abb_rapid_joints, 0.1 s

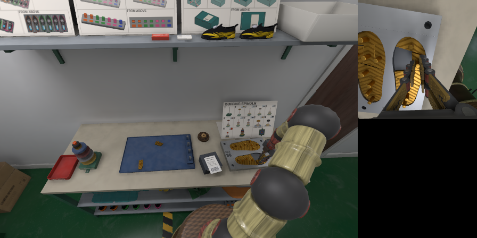R joints 59 31 31 82 1 36 -148, 348 -523 59, 0 0 -100, -100 2 0, 10. Torso joints 257. Base. Camera 53 160 951, 67 -21 -72, -30 -95 0
MoveAbsJ [58.9,30.5,31.2,82.3,0.5,35.7,-148.0], vmax, fine, tool0;
g_MoveTo 9.6;
Set_torso [256.5];
Set_base [0.0,0.0,0.0];

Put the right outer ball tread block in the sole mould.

MoveAbsJ [59.2,30.5,31.6,82.6,0.5,35.0,-148.2], vmax, fine, tool0;
g_MoveTo 6.8;
Set_base [0.2,0.1,0.0];
